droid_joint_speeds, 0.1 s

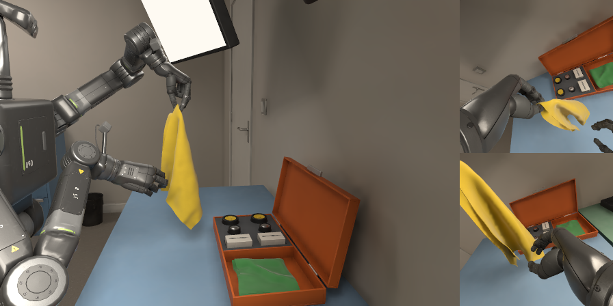R joints 38 26 -54 143 7 -88 112, 381 17 1011, 28 77 -57, 94 -34 0, 21, tips 15 28 124, 24 64 125, 7 65 125, -10 41 65, -21 39 58. L joints 128 30 -89 101 87 -102 85, 457 108 1222, 0 0 -100, -95 -31 0, 0, tips 15 -38 126, 25 -50 125, 6 -49 127, -10 -41 62, -21 -40 56. Torso joints 290. Base. Camera 478 -867 1267, 14 97 -19, 99 -14 0

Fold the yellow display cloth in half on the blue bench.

[0.09, -0.62, -0.45, -0.23, -0.81, -0.70, 0.31, 0.77, 0.000, 0.000, 0.000, 0.000, 0.000, 0.000, 0.000, 0.000, 0.000, 0.000, 0.000, 0.000, 0.000, 0.000, 0.000, 0.01, 0.00, 0.01, -0.01, 0.01, -0.01, -0.01, 1.00, 0.000, 0.000, 0.000, 0.000, 0.000, 0.000, 0.000, 0.000, 0.000, 0.000, 0.000, 0.000, 0.000, 0.000, 0.000, -0.005, 0.000, 0.000, 0.00]
